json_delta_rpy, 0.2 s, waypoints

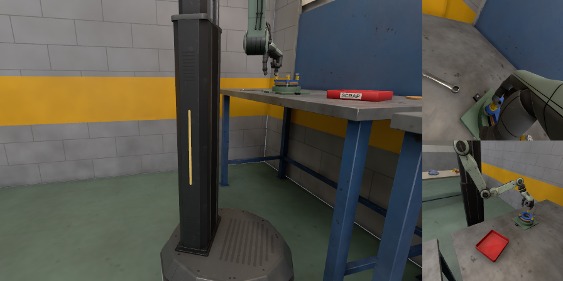R 143 590 979, 0 0 -100, 70 72 0, 39, tips 19 17 148, 20 99 150, 8 53 90, -13 48 79. Base. Camera 141 -896 942, -23 94 -26, 97 23 1

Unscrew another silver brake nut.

{"arm": {"position": {"x": -7.3, "y": -0.9, "z": -0.1}, "rotation": {"roll": -0.1, "pitch": 0.2, "yaw": 0.0}, "grip": 0.31, "thumb": {"thumb_x": 0.4, "thumb_y": 0.8, "thumb_z": 0.1}, "index": {"index_x": 0.1, "index_y": -7.3, "index_z": -0.1}, "middle": {"middle_x": 0.0, "middle_y": 0.0, "middle_z": 0.1}, "ring": {"ring_x": 0.3, "ring_y": 0.1, "ring_z": -0.7}}}
